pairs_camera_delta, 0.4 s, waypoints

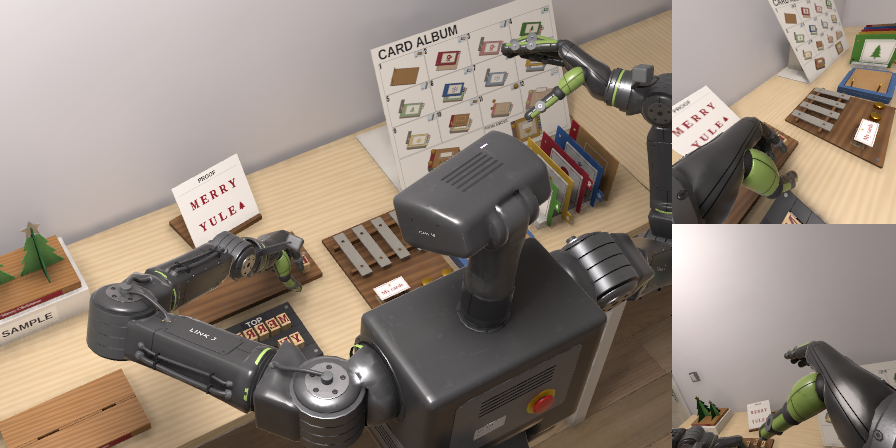R 289 -224 1681, -92 32 22, -25 -93 28, 96, tips 15 -12 123, 21 106 124, 4 106 125, -13 107 122, -28 104 102. L -68 92 1927, 42 63 66, -7 74 -67, 18, tips 15 -24 124, 15 -70 125, 6 -44 74, -10 -40 66, -21 -39 60. Base. Camera 2373, 2 -66 -75

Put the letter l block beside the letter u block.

R: position x=+0 y=+0 z=+0 rotation rx=-0.1 ry=+0.0 rz=+0.0 | L: position x=+7 y=-33 z=+35 rotation rx=+0.4 ry=-17.9 rz=-19.8 thumb thumb_x=+0 thumb_y=-1 thumb_z=+0 index index_x=+0 index_y=+0 index_z=+0 middle middle_x=+0 middle_y=+0 middle_z=+0 ring ring_x=+0 ring_y=+0 ring_z=+0 little little_x=+0 little_y=+0 little_z=+0 | base forward=+0 left=+0 turn_left=+0.0
